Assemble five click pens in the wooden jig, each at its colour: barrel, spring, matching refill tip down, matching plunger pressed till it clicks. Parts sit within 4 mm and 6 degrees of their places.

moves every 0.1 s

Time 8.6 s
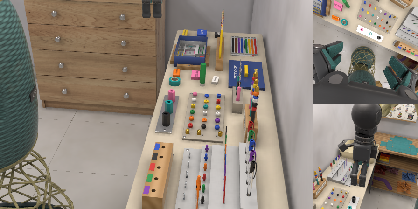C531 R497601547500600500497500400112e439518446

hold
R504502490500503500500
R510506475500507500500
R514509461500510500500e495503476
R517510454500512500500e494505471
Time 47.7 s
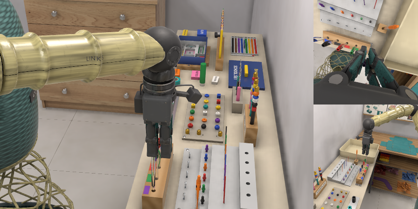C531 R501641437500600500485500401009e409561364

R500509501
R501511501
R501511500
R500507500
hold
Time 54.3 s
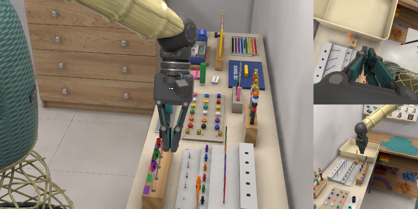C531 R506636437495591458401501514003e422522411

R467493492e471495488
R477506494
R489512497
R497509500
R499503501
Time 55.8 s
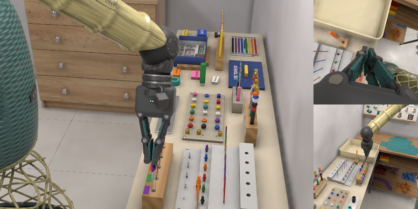C531 R497644435494591458401500515003e417522407

hold
hold
R500500500500500500512
hold
hold
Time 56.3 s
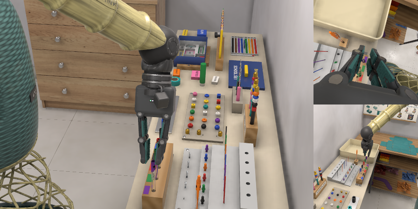C531 R497644435494591458401500515018e417522407

hold
R502499502
R511494509
R522490517e516499513
R532495525e528502519
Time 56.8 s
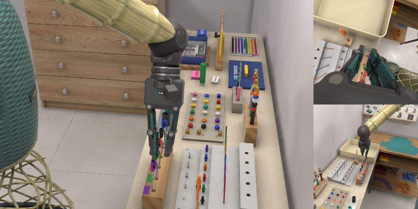C531 R504641440494591458401500515018e421522411

R537505527e538505524
R533521524e541509523
R524536518e540513518
R512546509e536516512
R505549503e531516508
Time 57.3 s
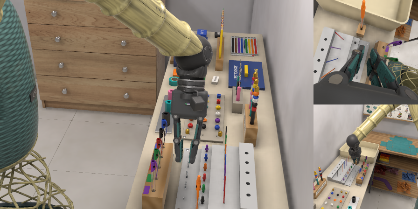C531 R517657450493590458401499515018e442528422

R501547501e526516505
R500540500e522515504
R499530500e516511503
R499520501
R499510501
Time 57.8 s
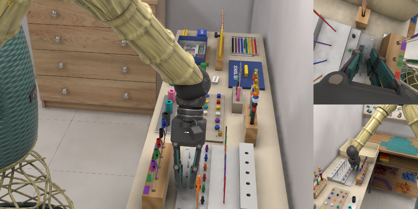C531 R517675450493590458401500515018e453535425

hold
hold
hold
hold
R501500501500500500482
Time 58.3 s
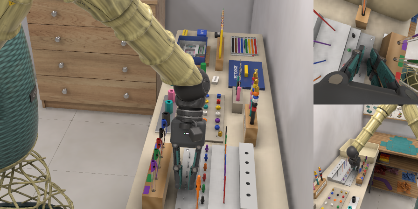C531 R517675450494590458401500515018e454535425

hold
hold
hold
R500497500
R500483500
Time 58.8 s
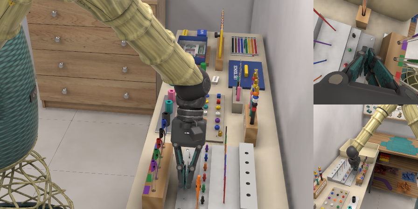C531 R517674450494590458401500515003e454535425

R499467500e480487493
R498455500e473484490
R498452500e471483492
R495450500e469483493
R490450499e467483492
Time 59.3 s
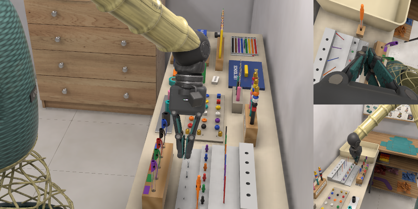C531 R515649450494591458401500515003e439527421

R482455496e463483491
R474462494e461485489
R468478493e465489488
R468493493e472493489
R477506495e486498493
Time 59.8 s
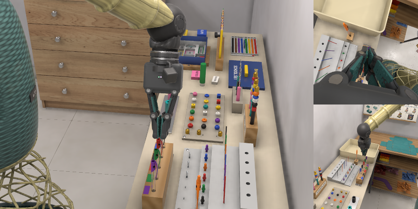C531 R501636446494591458401501514003e420520415

R489511497
R496508499
hold
R500500501
hold
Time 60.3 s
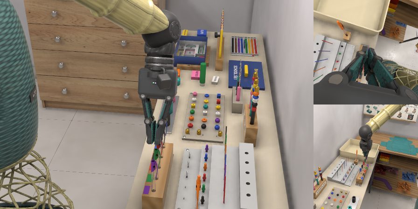C531 R499639446494591458401500515003e420520414

hold
hold
R500503500
R500506500
R500508500
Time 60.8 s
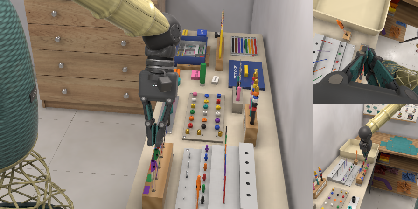C531 R499640446494591458401500515003e420520414

R500507501
R500507501
R500506500e504503497
R500504500
hold
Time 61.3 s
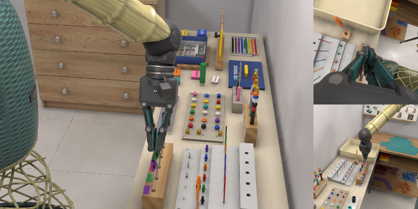C531 R499644446494591458401500515003e423521414

hold
hold
R499499500500500500512
hold
hold
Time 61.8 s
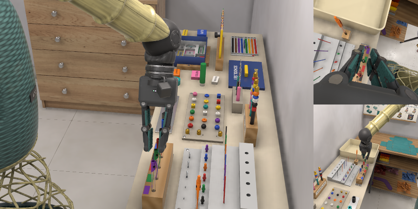C531 R499644446494591458401500515018e422521414

hold
R506497505
R517492512
R528493520e521502516
R535500526e532506521
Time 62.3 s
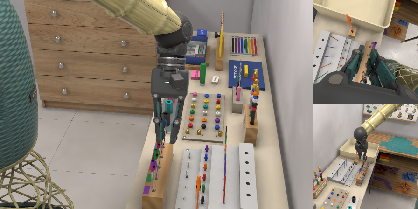C531 R507641452494591458401500515018e427521419

R534515524e538509523
R527531519e539513521
R517543513e537516516
R510548507e533518512
R504547503e529517509
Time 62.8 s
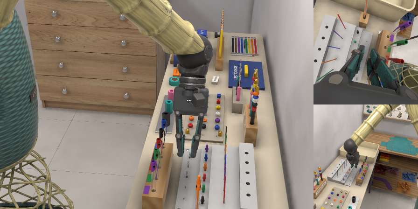C531 R518658459493590458401500515018e448529429

R501542501e524516506
R500533500e518513504
R499524500e513509503
R499514500
hold
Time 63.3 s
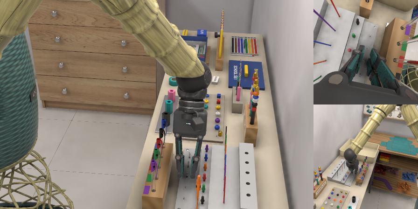C531 R518675460493590458401500515018e457535432

R500501501
hold
hold
R500499500500500500482
hold
hold
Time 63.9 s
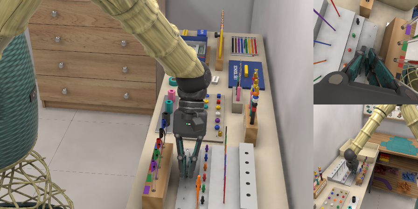C531 R518675460494590458401500515004e457535432

hold
R500491500
R500476500
R499461500e477485491
R498452500e472483488
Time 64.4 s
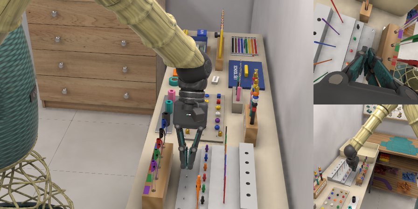C531 R518665460494591458401500515003e452531431

R496450499e470482490
R493450499e469482492
R486453498e466482491
R478457496e463483489
R470469494e463485488
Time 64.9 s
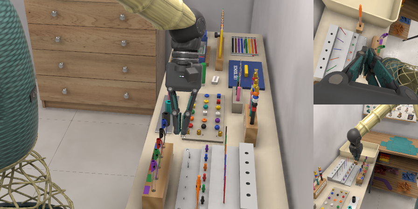C531 R512640458494591458401500515003e433521425

R466486493e469489488
R472501495e480494490
R484509497
R493510499
R498506500
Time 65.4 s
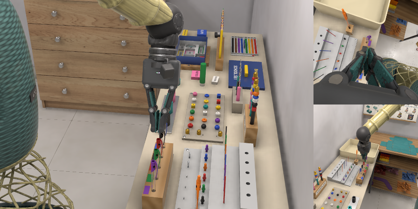C531 R501639456494590458401500515003e425519421

hold
hold
hold
R500503500
R499506500
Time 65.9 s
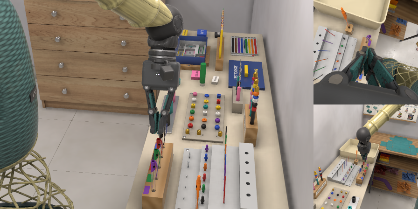C531 R500639456494591458401500515003e425519421

R499507500
R500507501
R500507501
R500506500e504503497
R500503500
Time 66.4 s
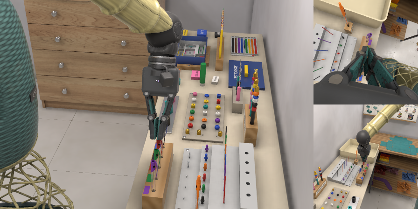C531 R500643456493590458401500515003e427519422

R500501500
hold
hold
R500500500500500500512
hold
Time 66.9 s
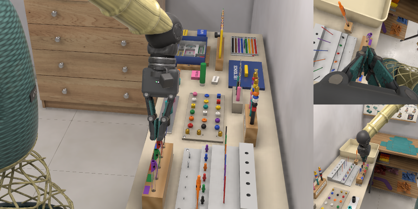C531 R500644456494590458401500515003e428520421

hold
hold
R502498502
R511494508
R522491516
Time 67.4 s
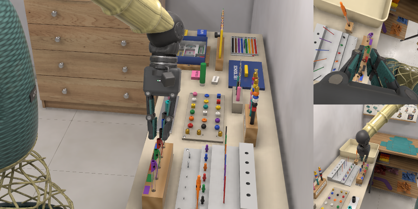C531 R502643457494591458401500515018e429520423

R532496523e525505519
R536506525e534510522
R531523521e537514521
R522538516e537517519
R513547510e534518515
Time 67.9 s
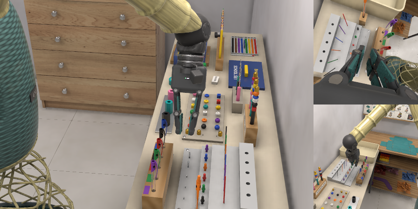C531 R517648468493590458401499515018e446526434

R507549505e530518512
R503545502e526517509
R500538501e521515506
R499528500
R499519500
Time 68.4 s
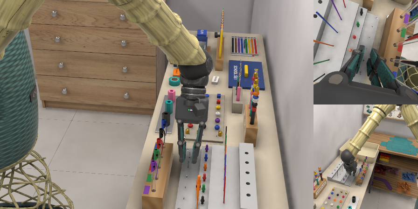C531 R520672470493590458401499515018e459534440

R500509501
hold
R500500500
hold
R500500500500500500482
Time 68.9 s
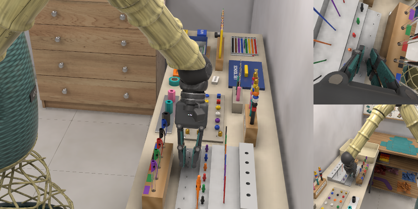C531 R520675470494590458401500515018e461535441

hold
hold
hold
R500497500
R500483500e490493494
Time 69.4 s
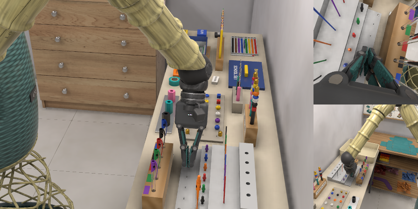C531 R520675470493590458401500515004e460535440

R500468500e481487490
R499456500e475482490
R497451500e472481491
R495450500e470480490
R490452499e469481491
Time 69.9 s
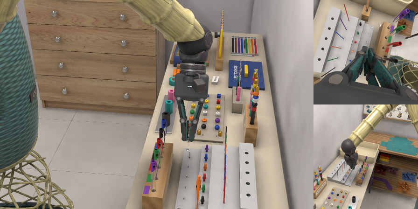C531 R519654470494591458401500515003e447526435

R482455497e466481489
R474461496e464482487
R468477495e468486488
R467494495e475491490
R477506497
